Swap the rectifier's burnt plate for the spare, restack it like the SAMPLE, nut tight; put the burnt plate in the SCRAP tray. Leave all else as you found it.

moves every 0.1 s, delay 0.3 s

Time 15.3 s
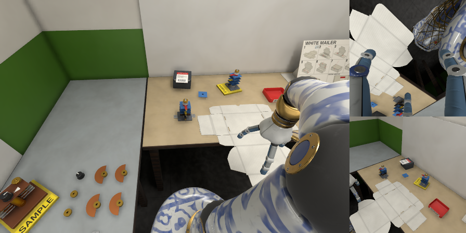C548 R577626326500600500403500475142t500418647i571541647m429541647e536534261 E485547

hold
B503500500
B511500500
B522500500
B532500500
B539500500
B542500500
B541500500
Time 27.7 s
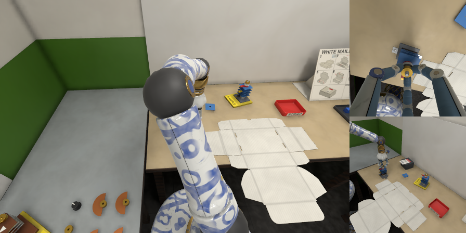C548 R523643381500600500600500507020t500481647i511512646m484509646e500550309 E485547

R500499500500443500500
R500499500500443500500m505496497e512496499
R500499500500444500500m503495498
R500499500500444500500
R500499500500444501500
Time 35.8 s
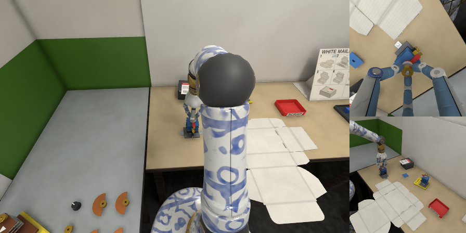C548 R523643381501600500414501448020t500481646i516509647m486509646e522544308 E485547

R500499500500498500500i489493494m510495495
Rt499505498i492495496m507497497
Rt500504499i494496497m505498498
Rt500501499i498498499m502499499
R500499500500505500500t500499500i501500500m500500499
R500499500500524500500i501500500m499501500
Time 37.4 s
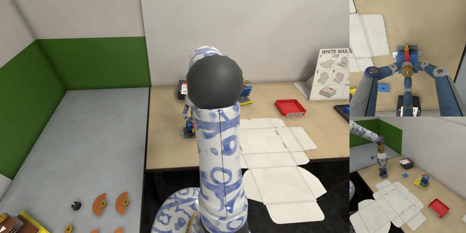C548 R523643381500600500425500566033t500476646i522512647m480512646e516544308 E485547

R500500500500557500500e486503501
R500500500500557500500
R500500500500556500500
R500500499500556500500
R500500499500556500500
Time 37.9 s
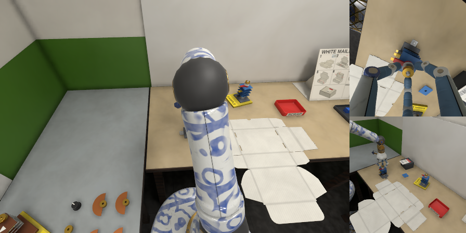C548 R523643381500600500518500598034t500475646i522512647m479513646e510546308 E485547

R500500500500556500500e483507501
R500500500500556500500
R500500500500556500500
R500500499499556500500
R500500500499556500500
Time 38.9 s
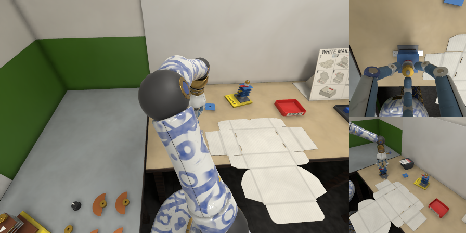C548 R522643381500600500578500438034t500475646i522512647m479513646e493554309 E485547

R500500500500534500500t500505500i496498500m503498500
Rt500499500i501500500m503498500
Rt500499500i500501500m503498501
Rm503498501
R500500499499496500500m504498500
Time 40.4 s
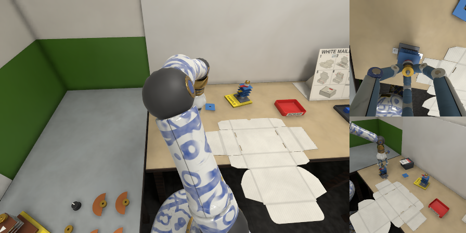C548 R523643381501600500600499497020t500481646i515511646m486507646e500550309 E485547

R498499500500443500500
R498499500500444501500
R498498500500444501500
R498498500499443500500
R498498499499443500500
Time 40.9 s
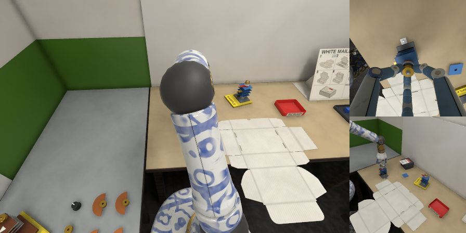C548 R523643381501600501554499584020t500481646i515512646m485507647e508547308 E485547

R498499499500443501500
R498499498500444501500
R498498498500444500500i493491496e507498499
R498498498499444500500
R498498498499444500500
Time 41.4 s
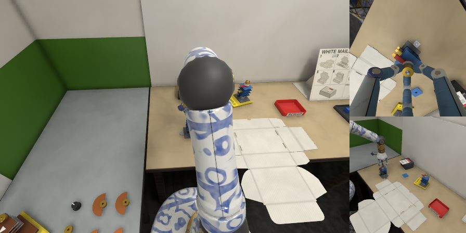C548 R523643381500600501455499590020t500481646i514512646m485507647e515545308 E485547

R499499498499444500500
R500498498500444500500
R500498498499443500500
R500499498499443500500
R500499498499444500500
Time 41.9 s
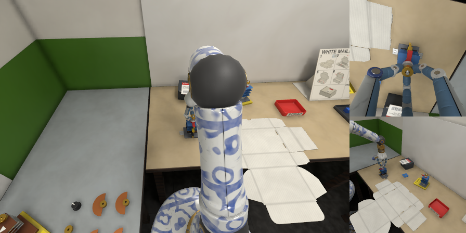C548 R523643381501600501400501508020t500480646i515511646m485506647e520544308 E485547

R501498498500448501500
R501498499500467500500
R501499499500487500500
Rt499507497i493491495m512496494
hold
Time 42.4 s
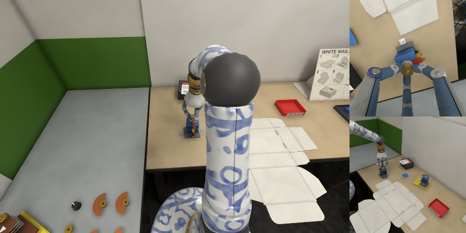C548 R522643381500600500432501427020t500480646i515511646m486506647e524544308 E485547

Rt499506498i494493496m509497496
Rt500502499i498498499m503499499
R502499499500506500500t500499500i500501500m499500500
R502499499500525500500t500499500i501501500m499500500
R501499499500544500500t500498500i502501500m499500499
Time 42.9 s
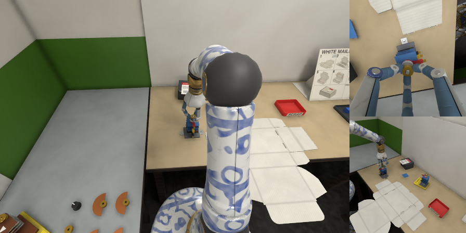C548 R522643381500600500434501425021t500480646i516511646m485507647e524544308 E485547

R500500500499554500500t500497500i503501500m499500499e488502500
R500500500499556500500t500496500i504502500m498500499
R499500500500556500500t500498500m498501499
R500500500500557500500t500500499
R500500499500557500500t500501500m498501500
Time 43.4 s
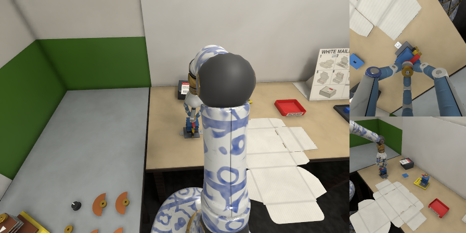C548 R523643381500600500401500489028t500476646i518513646m482509647e520544308 E485547

R500500500500556500500i501500500m497502500
R500500500500556500500t500499501i501499500m497503500
R500500500500556500500m499502500e487502501
R500500500500556500500
R500500499500556500500
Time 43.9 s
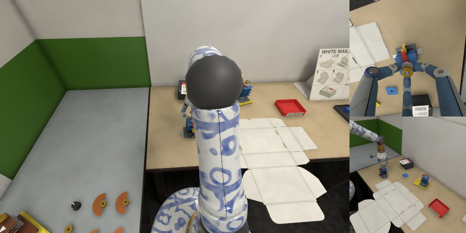C548 R522643381500600500440500580032t500476646i521513646m479511646e516545308 E485547

R500500499500557500500
R500499500499557500500
R500500500499556500500
R500500500500556499500e484506501
R500500500500556499500
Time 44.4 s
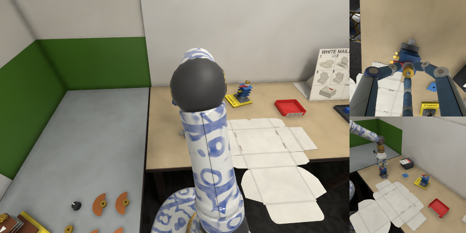C548 R522643381500600500538500593033t500476647i521513646m478512646e509546308 E485547

R500500500500556500500
R501500500500556500500
R501500499500556500500e481508501
R500500499500556499500
R500500500500556499500
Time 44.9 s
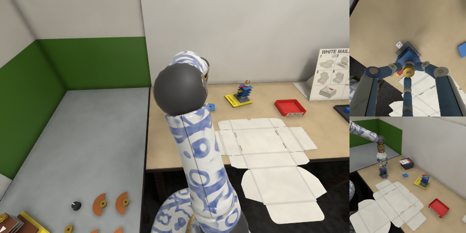C548 R522643381500600500599500515033t500476647i521513646m478512646e502549308 E485547

R500500500500556500500
R500500500500556500500t500503500i498498500m502499500
R500500500500557500500t500505500i496497500m504498500
R500500500500552500500t500505500e481515504
R500500500500533500500t500505500i496498500m504498500
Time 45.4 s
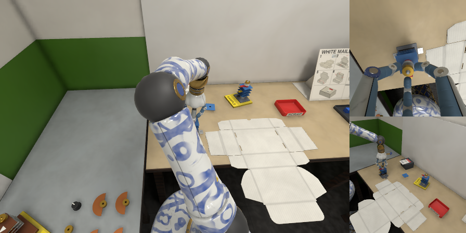C548 R523643381500600500564500423032t500476647i521512646m479512646e492555310 E485547

Rt500500499i496498500m504498500
R501500499499502500500t500500499i500500499m504498500
Ri500500499m504498500
Rm504498500
R500500500500496500500t500502499i497498499m502499499
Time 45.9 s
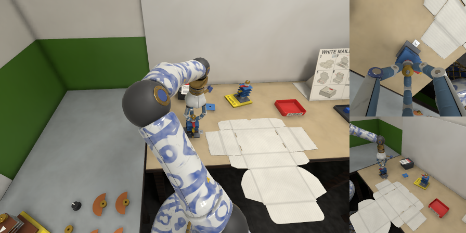C548 R522643381500600500519500402024t500479647i517510647m484509647e487559311 E485547

R500500500500477500500t500506498i492496497m506497497
R500500500501456500500i493496498m505497497
R500499500501446500500i493495497m506497496
R500499500500443500500t500506498i493494497m508497496
R500499500500444500500i492492496m509497496
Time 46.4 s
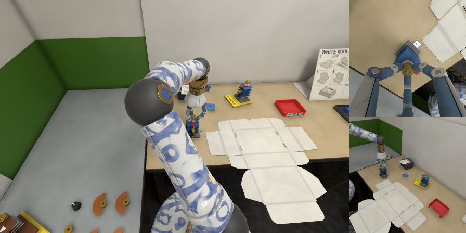C548 R522643381500600500549500413021t500480646i516510646m486507646e490556310 E485547

R500499500500443501500t500506497i491491495m510497495
R499499500500443501500t500507497m511497495
R499499501500444500500t500506497i490490494e514493498
R499499500500444500500
R499499500500444501500
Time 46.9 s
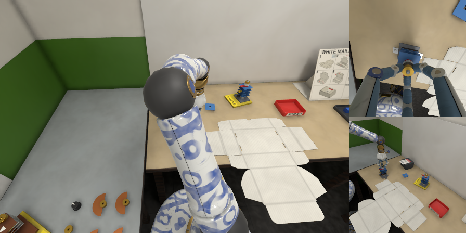C548 R523643381500600500600500497020t500481646i516511646m486507646e500550308 E485547

R499499500500444501500
R498499500500443500500i491489494m511497495
R498499500500443500500
R498499500499444501500
R498499499499443501500
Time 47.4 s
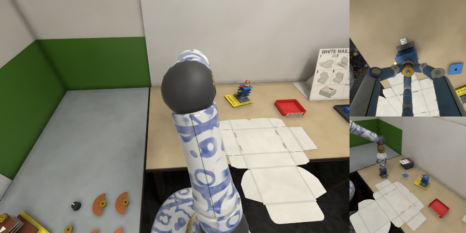C548 R523643381501600501554499584020t500482645i516511646m486507646e508546308 E485547

R498499499500443500500e509498499
R498499498500444500500
R498499498499444500500m513497494
R498499498499444500500
R498499498499444501500
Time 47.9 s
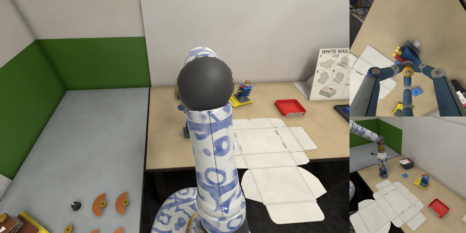C548 R523643381501600501455500590020t500481646i516510646m485507646e514545307 E485547

R499499498499443501500
R499499498499443500500
R500499498500444500500
R500499498500444500500
R501499498500444500500m513499495
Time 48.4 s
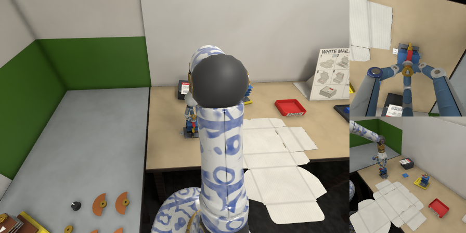C548 R522643381501600500400501507020t500481646i516509646m486507646e520544308 E485547

R501499498499448500500e505499500
R501499498499467500500
R501499499
R502499499500498500500
hold
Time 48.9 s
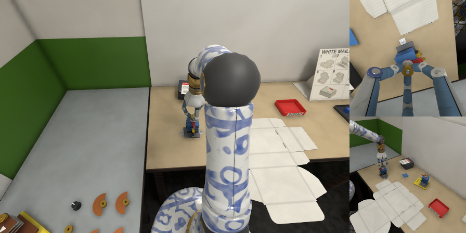C548 R522643381501600500432501427020t500480646i517509646m487507646e524544308 E485547

hold
Rt500505498i492493496m509498496
R502499499499506500500t500502500i497498499m503499499
R502499499499525500500t500499500i501500500m499500500
R502499499500545500500t500499500i501501500m499501500
R501500499500555500500t500498499i501501499m499500499
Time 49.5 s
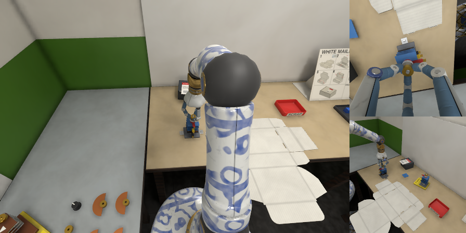C548 R522643381500600501434501425020t500480646i517509646m487508646e524544308 E485547

R500500499500557500500t500497500i502502500m499500499
R500501500500556500500t500497500i503502500m498500499
R500500499500556500500t500499500m498499499
R500500499499556500500e488502500
R500500500499557500500
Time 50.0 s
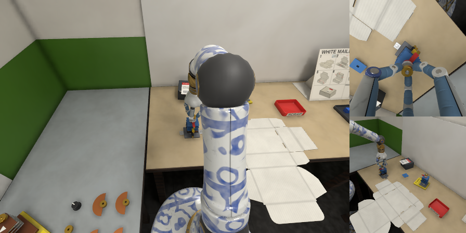C548 R522642381500600501400500500027t500477646i519510646m484510647e520544307 E485547

R500500500500557500500
R501500500500556500500m501499500
R500500500500556500500m497502500
R500500500500556499500
R500500499500556499500e485503500
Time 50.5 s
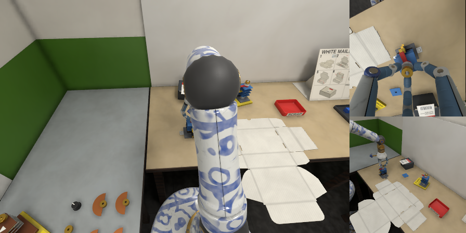C548 R522642381500600500449500586030t500477646i521511646m481510646e515545308 E485547

R500500499500556500500t500499500
R500500500500557500500i500501500
R500500500500556500500t500499501m500500501
R500500500500556500500
R500500500500556500500e483507501
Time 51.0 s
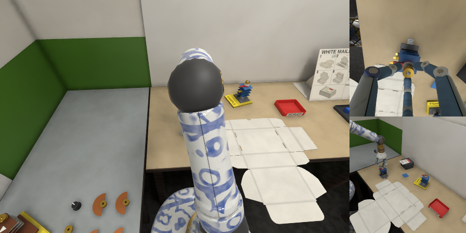C548 R522643381500600500547500588033t500476646i521511646m479512646e508547308 E485547

R500500500500556500500
R500500500500556499500
R501500499500556499500
R500500499500556500500
R500500500500556500500
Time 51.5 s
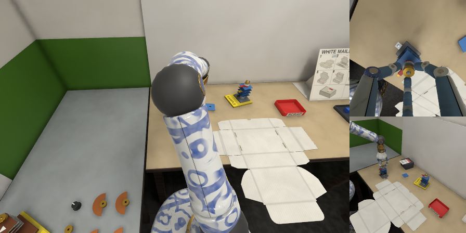C548 R522642381500600500600500505033t500475647i521512646m479512647e500550308 E485547

R500500500500557500500t500503500i498499500m503498500e479514504
R500500500500556500500t500505500i496498500m505497500
R500500500499552500500t500505500i496498500m505497500
R501500500499533500500t500505500i496498500m505497500
R500500500500513499500t500501500i496498500m505497500
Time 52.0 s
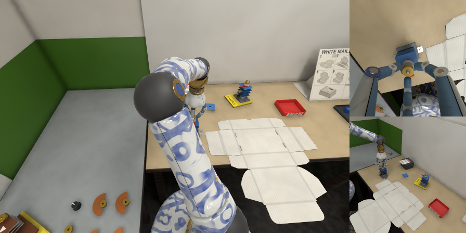C548 R522642381500600500556500417031t500477647i520512646m480511647e490556310 E485547

Ri499499500m505497499
R501500499500500500500t500504499i498499499m503499499
R501500500500496500500t500508497i493497497m506497497
R501500500500477500500t500509496i492496496m508496495
R501500500500456500500t500509496i491495496m509495495
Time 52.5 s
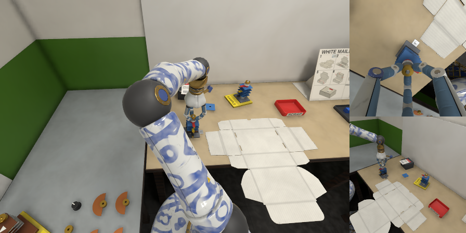C548 R522642381501600500518500402022t500479647i517510647m485508647e487558310 E485547

R501499500500445500500t500509496i491493495m510495494
R500499500500443500500t500510496i490492495m512495494
R500499500500444501500e517490497
R500499500500443501500t500509496
R500499500500443500500
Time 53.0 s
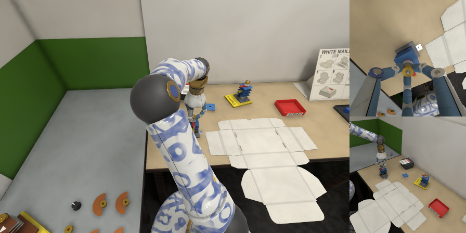C548 R523643381501600500573500432020t500482647i516510646m485507647e495553309 E485547

R499499500500444500500
R499499500500444500500
R499499500500444501500
R499499500500443501500
R499499500500444501500
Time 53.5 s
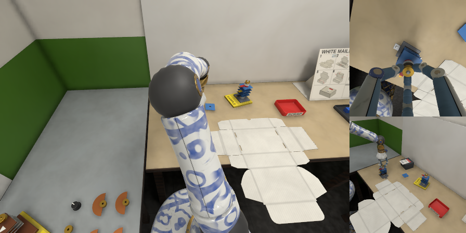C548 R523642381501600500596499527020t500483646i516511647m486508647e503548308 E485547

R498499500500444500500
R498499500500444500500i490490494e509497500
R498499500499443500500
R498499499499443500500
R498499499500444501500
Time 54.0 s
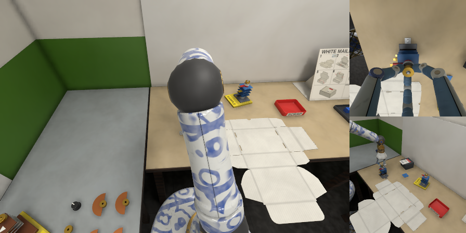C548 R523642381501600501526499597020t500483646i515511646m485508647e511545307 E485547

R498499499500444501500t500508497i492490495m514496494
R499499499499443500500
R499499499499443500500
R499499498499444500500
R499499498500444501500
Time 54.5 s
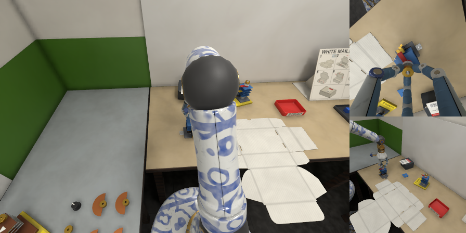C548 R523642381501600501430500572020t500482647i515510646m485508647e517544307 E485547

R499499498500444501500
R500499498499443500500e506499500
R500499498499444500500
R500499498500448500500
R501497498500466500500
